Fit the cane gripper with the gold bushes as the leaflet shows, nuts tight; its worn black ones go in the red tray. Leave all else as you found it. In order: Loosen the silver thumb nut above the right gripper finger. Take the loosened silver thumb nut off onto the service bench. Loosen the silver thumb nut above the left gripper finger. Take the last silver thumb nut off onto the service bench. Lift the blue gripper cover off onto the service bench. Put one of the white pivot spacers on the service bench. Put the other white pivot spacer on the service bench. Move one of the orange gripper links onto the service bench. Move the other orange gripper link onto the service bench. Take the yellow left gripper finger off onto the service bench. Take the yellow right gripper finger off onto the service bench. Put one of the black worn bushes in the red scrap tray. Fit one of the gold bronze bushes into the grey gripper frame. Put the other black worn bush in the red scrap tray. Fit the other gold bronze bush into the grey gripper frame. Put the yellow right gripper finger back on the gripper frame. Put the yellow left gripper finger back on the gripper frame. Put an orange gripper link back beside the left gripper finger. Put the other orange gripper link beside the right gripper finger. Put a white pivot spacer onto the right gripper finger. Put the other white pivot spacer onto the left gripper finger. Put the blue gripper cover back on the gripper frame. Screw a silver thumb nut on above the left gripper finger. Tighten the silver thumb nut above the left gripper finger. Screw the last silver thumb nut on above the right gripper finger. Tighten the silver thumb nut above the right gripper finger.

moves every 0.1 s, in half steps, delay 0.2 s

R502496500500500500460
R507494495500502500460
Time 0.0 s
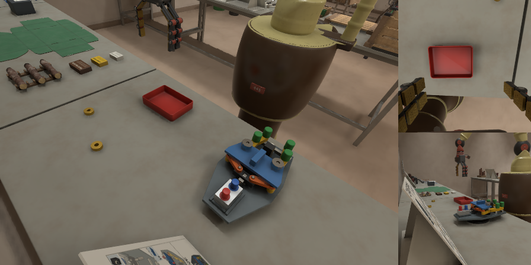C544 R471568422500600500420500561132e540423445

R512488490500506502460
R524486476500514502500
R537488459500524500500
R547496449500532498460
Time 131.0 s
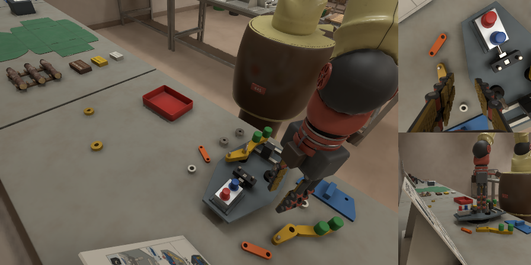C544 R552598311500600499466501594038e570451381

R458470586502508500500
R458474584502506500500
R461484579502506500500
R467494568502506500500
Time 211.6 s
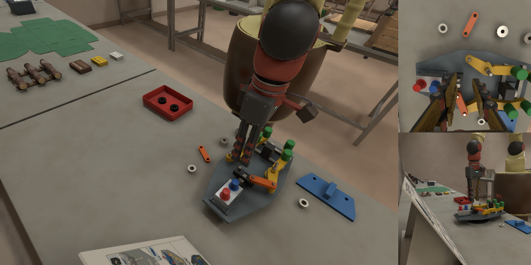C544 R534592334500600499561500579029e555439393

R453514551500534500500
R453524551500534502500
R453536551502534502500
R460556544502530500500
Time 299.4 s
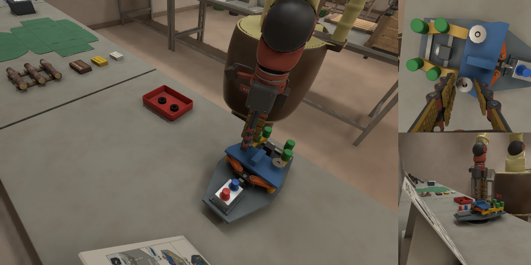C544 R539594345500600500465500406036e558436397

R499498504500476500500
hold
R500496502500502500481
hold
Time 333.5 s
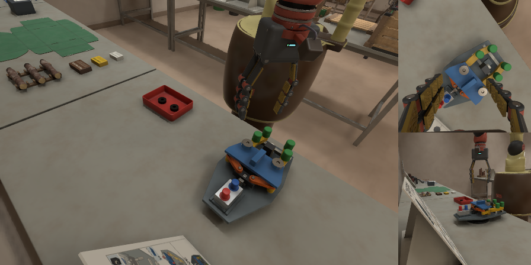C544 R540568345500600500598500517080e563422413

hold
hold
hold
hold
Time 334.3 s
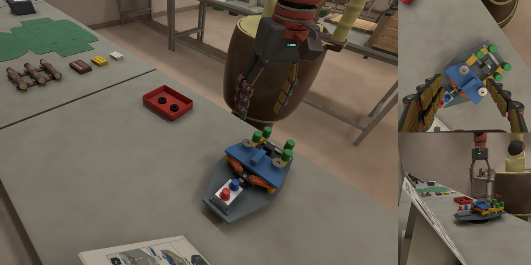C544 R540568345500600500598500517080e563422413

done
